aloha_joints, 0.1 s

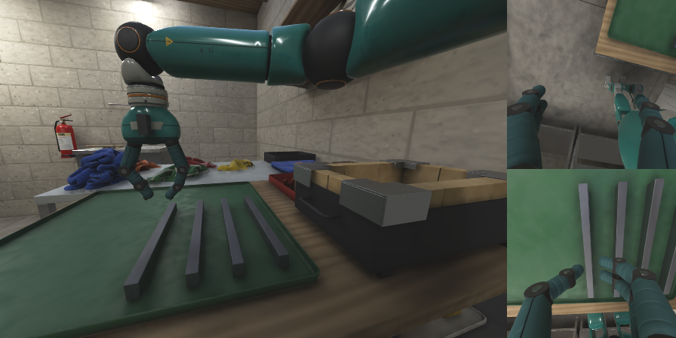R joints 104 33 -70 76 -91 93 -14, 538 -13 106, -1 0 -100, -20 -98 0, 22, tips 0 -20 145, 12 19 147, -12 19 147. L joints 112 114 -59 125 -56 107 -46, 301 365 303, 0 0 -100, 0 -100 0, 126, tips 0 75 145, 12 -74 147, -12 -74 147. Torso joints 437. Base. Head -26 12. Camera 188 -40 209, 88 -43 -20, -43 -90 0
[1.957, 1.984, -1.038, 2.176, -0.970, 1.875, -0.800, 1.00, 0.000, 0.075, 0.145, 0.012, -0.074, 0.147, -0.012, -0.074, 0.147, 1.821, 0.581, -1.217, 1.330, -1.587, 1.630, -0.241, 0.18, 0.000, -0.020, 0.145, 0.012, 0.019, 0.147, -0.012, 0.019, 0.147, 0.437, 0.000, 0.000, 0.000, -0.449, 0.202]

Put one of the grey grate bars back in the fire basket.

[1.957, 1.985, -1.038, 2.176, -0.969, 1.875, -0.800, 1.00, 0.000, 0.075, 0.145, 0.012, -0.074, 0.147, -0.012, -0.074, 0.147, 1.789, 0.552, -1.238, 1.308, -1.621, 1.585, -0.244, 0.18, 0.000, -0.020, 0.145, 0.012, 0.019, 0.146, -0.012, 0.020, 0.146, 0.437, 0.000, 0.000, 0.000, -0.447, 0.201]
